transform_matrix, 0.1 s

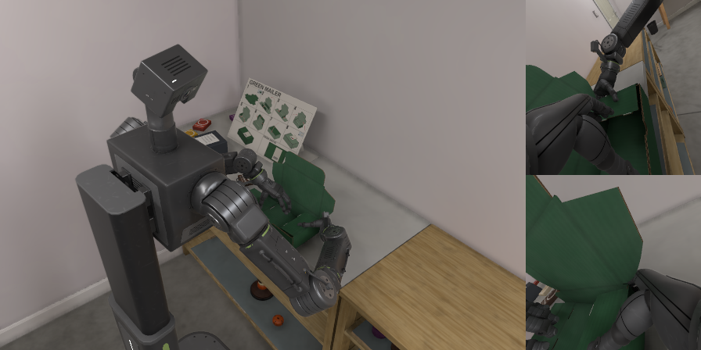R 497 -120 54, -15 93 -33, 96 6 -28, 81, tips 13 -8 103, 17 81 106, 3 89 105, -11 90 102, -23 86 87. L 423 -22 93, 0 -9 -100, -44 90 -8, 81, tips 12 11 103, 17 -85 105, 3 -90 105, -11 -90 102, -23 -85 87. Base. Camera -383 -779 1053, 57 57 -59, 71 -70 0
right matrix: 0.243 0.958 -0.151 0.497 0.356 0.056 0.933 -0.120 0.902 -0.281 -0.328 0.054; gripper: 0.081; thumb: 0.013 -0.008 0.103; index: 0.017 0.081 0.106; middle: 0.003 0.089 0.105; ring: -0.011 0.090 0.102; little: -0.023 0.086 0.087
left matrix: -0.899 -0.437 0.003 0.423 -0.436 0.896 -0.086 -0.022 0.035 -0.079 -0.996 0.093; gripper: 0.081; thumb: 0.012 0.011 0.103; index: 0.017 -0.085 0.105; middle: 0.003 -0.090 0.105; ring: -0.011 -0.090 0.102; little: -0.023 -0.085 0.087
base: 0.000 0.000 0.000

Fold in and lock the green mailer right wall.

right matrix: 0.237 0.960 -0.151 0.496 0.357 0.059 0.932 -0.120 0.903 -0.275 -0.329 0.052; gripper: 0.076; thumb: 0.006 -0.005 0.102; index: 0.017 0.080 0.106; little: -0.024 0.088 0.085
left matrix: -0.964 -0.265 0.003 0.432 -0.264 0.959 -0.106 -0.033 0.025 -0.103 -0.994 0.090; gripper: 0.080; index: 0.018 -0.089 0.104; ring: -0.010 -0.090 0.102; little: -0.024 -0.087 0.086
